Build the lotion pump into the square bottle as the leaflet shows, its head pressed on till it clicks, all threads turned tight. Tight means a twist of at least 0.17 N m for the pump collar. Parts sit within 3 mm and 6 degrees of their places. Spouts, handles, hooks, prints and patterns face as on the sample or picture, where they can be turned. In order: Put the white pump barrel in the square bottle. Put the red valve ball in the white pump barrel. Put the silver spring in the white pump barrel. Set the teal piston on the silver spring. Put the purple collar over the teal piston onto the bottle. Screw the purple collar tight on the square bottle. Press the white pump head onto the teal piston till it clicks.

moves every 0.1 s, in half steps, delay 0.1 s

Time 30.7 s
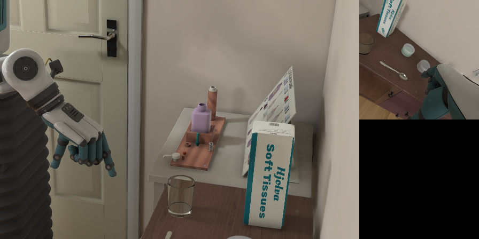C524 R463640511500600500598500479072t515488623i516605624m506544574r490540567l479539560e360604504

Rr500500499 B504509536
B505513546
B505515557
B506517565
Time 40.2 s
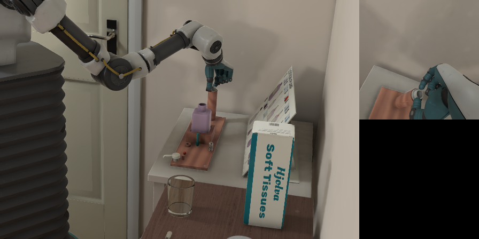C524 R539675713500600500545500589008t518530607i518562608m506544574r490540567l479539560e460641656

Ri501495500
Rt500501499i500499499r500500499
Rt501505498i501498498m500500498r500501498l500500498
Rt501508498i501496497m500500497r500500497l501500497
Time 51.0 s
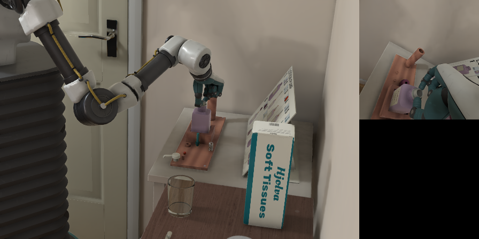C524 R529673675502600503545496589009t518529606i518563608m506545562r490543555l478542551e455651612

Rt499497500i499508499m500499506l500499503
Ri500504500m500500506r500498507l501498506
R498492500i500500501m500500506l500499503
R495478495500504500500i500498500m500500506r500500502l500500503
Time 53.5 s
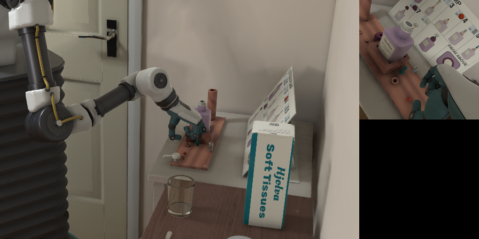C524 R516690646500600500598500518016t517525606i517569607m506544574r490540566l479540559e427657597

R496524500
R494538499
R496540500
R498536502
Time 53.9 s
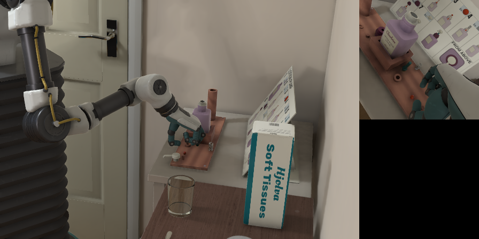C524 R516697646500600500598500518016t517525606i517569607m506544574r490540566l479540559e425658598

R498528502
R500516502
R498508500
R500502500
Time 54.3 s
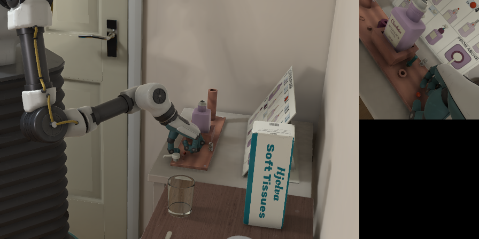C524 R516702646500600500598500518016t517525606i517569607m506544574r490540566l479540559e424658599

hold
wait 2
Rt500505500i500495500
hold
hold
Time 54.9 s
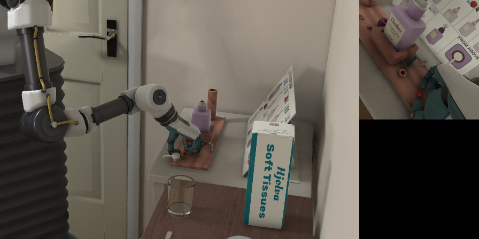C524 R516702646500600500598500518014t517526606i517568607m506544574r490540566l479540559e423658599

Ri501495500
hold
Rt500501500i500495500
Rt500503500i500495500
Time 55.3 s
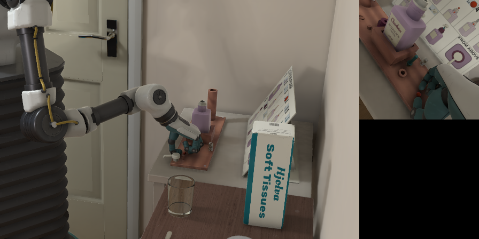C524 R516702646500600500598500518007t517530606i518562608m506544574r490540566l479540559e423658599

Ri500495500
Rt501504500i501495500
Ri501495500
Rt500503500i500495500
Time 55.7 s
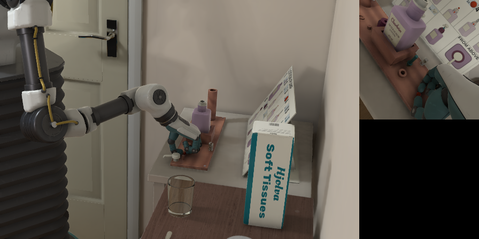C524 R516702646500600500598500518001t517534606i519556608m506544574r490540566l479540559e423658599

Rt500499499i500499499
R498498502t500501498i500499498m500500498r500500498l500500499
Rm500500497r500500497l500500498
Rt500503499i500497499m500500497
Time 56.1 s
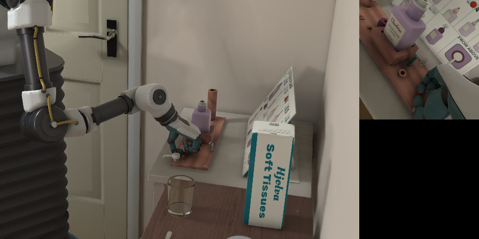C524 R516702646500600500598500518000t517534606i519554608m506544574r490540566l479540559e423658599

Rt500502500m500500497r500500497l500500498
Rm500500497l500500498
Rr500501498
hold
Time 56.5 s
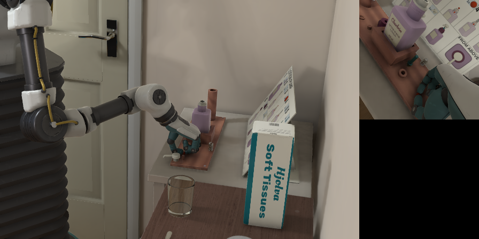C524 R516702646500600500598500518000t517535606i519554608m506544569r490540562l478540556e423658599

hold
R498494500
R500490500
R500478502
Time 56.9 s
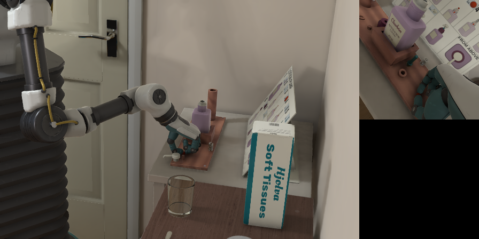C524 R516702646500600500598500518000t517535606i519554608m506544569r490541561l478540555e423658599

R500466504500498500500
R503444512500492500500
R511420526500484500500
R519408543500474500500
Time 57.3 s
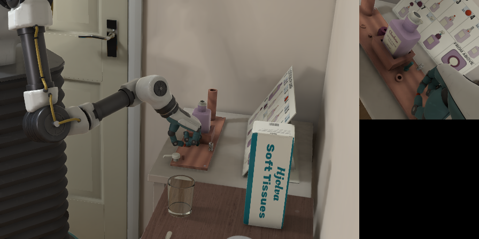C524 R517691648500600500597500523000t517535606i519554608m506544569r490541561l478540555e428657598

R523412557500464500500
R526422564500460502500
R528424566500458500500
R528430568500458500500
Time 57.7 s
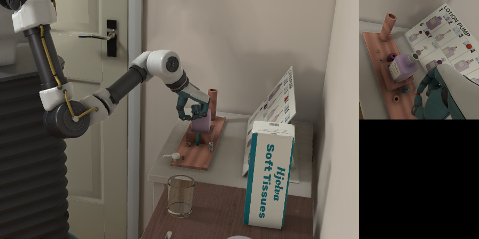C524 R522677659500600500589500545000t517535606i519554608m506544569r490541561l478540555e437656602

R528442570500458500500
R526466566502464500500
R522494553502472500500
R512510534500484500500
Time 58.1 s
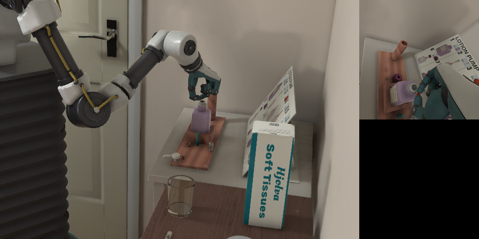C524 R528668673499600500573500569000t517535606i519554608m506544569r490541561l478540555e450654618

R504506515
hold
hold
hold
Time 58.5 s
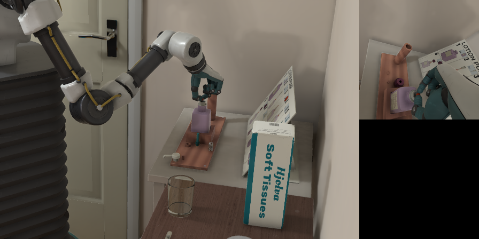C524 R529670675500600500571500571000t517535606i519554608m506544569r490541561l478540555e451654620

hold
R500500502
R504504502
hold
R500500502
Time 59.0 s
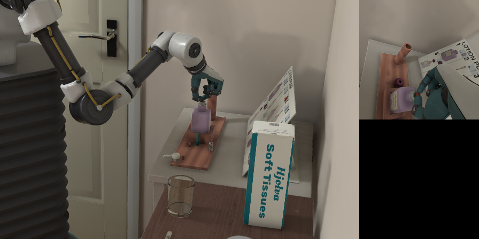C524 R530671675500600500571500571000t517535606i519554608m506544569r490541561l478540555e451654620

hold
hold
hold
Rt500501499i500499499
Rt500500499i500499500
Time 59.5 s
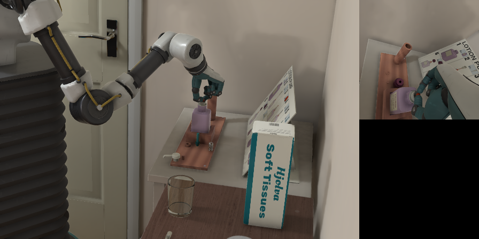C524 R530671675500600500571500571000t517535606i519554608m506544569r490541561l478540555e451654621

Rt500498500i500502500
Rt500495500i499504500
Rt500492501i499510499m500500501r500500501l500500501
Rt500496500m500500502r500500502l500500502
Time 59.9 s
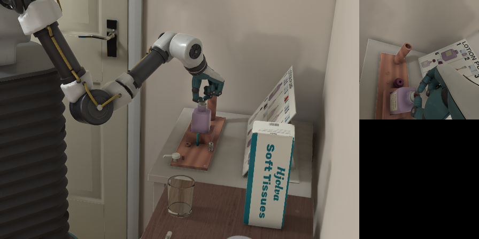C524 R530671675500600500571500571004t517531606i518557608m506544569r490541561l478540555e451654621

Rt500500501i499505500m500499503l501499502
Rt500502500m500499503r500500502l501499502
R498490500m500500502r500500502l500500502
R498478500m500500502
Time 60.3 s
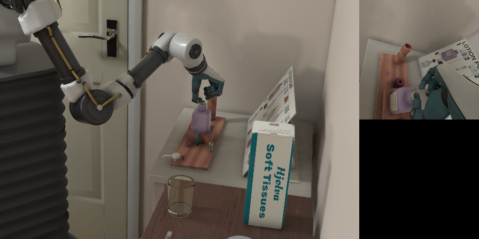C524 R530671675500600500571500571009t517529607i518564608m506543572r490541564l479539558e451654621

R498468500r500500502
R498466502m500501502r500499501
R498474502
hold
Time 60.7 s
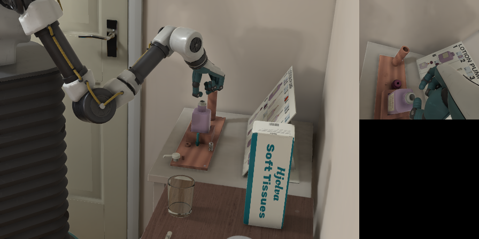C524 R530665675500600500571500571009t517530606i518564608m506543574r490540566l478539559e453653621

R498494500
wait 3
Rt500497505i499504506
Rt500487514i497517515
Rt501475518i497532516
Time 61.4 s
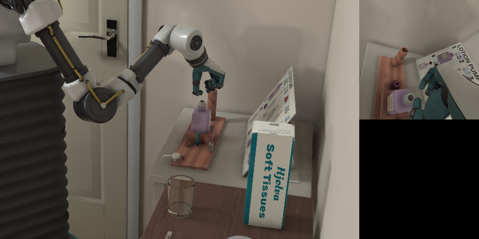C524 R530665675500600500571500571010t517529607i517565610m506544574r490540566l478539559e453653621

Rt499465512i499535508
Rt498471503
Rt497483498
hold
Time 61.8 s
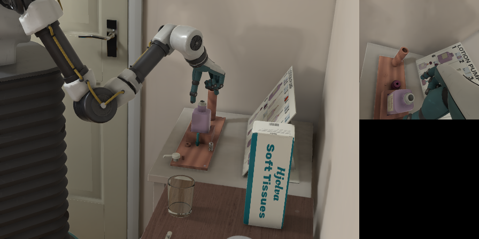C524 R530665675500600500571500571064t517495625i515603624m506544574r490540566l478539559e453653621

Ri500501500
R496494500t500509501i500495501
R499484494t500517501i500488501
R502476482i500488501
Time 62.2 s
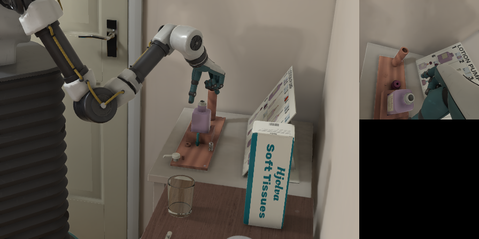C524 R530665675500600500571500571068t515490623i515603624m506544574r490540566l478539559e453653621

R511496463500504500500t500513500i500491499
R515526445500506500500t500514500i500490499
R516558437500506500500t500515500i500488500
R516568439500506500500t500513500i500487500
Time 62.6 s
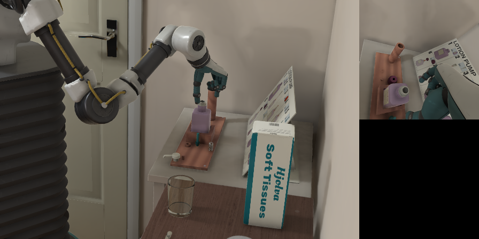C524 R532667667500600500573501569038t515512624i515586625m506544574r490540566l478539559e454650607

R513572447500506500500t500510500i500487500
R512570453500506500500t500508500i500488500
R508558469500504498500t500497500i500497500
R502542484t500502499i500496499m500500498r500500499l501500499
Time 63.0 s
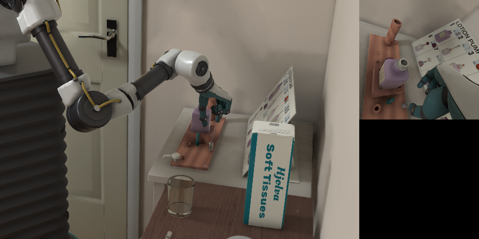C524 R535680657499600500575501566019t515524624i515572625m506544574r490540566l478539559e452649600

R499522496t500503500i500496500m500499500r500500501l501500501
Rt500504500i500496500r500500501
Rt500503501i500497501m500500501l500500501
Rt500502500i500498500r500500499
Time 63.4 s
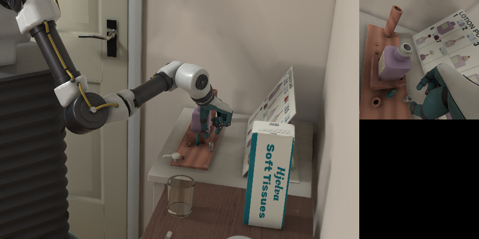C524 R536686655500600500576500565014t515526624i515568625m506543574r490540566l479539560e450650599

Rt500504499i500496499m500500498r500500497l500500498
R498504502t500501500i500499500m499500500r499500500l500500499
R498518502l500500501
R500528502m500500501l500500501
R498530502
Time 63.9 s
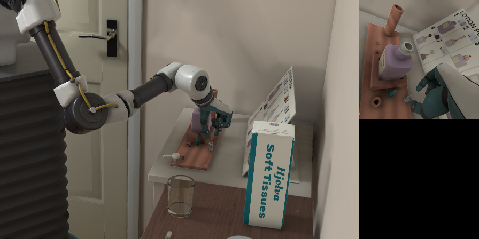C524 R536689655500600500576500565011t515528624i515566626m506543574r490540566l479539560e449651600

R498524502
R498518500
R498510500
hold
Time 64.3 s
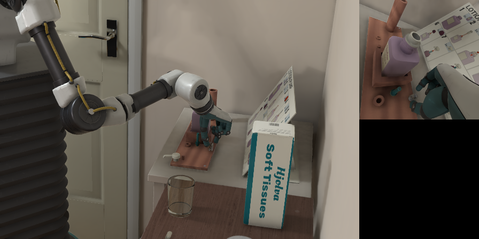C524 R536694655500600500576500565011t515528625i515566626m506543574r490540566l479539560e448652602

hold
hold
Rt500506500i500494500
hold
Rt500506500i500494500
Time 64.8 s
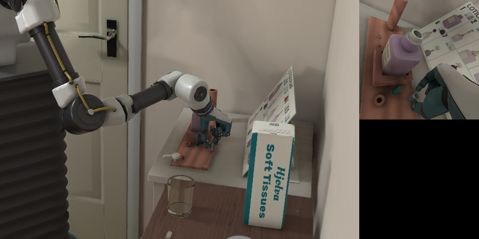C524 R536695655500600500576500565005t515532625i515562626m506543574r490540566l479539560e448652602

Rt500505500i501494500
Rt500505500i501494500
Rt500503499i501496499
Rt501508497i501492497m500500498r500501498l500500498
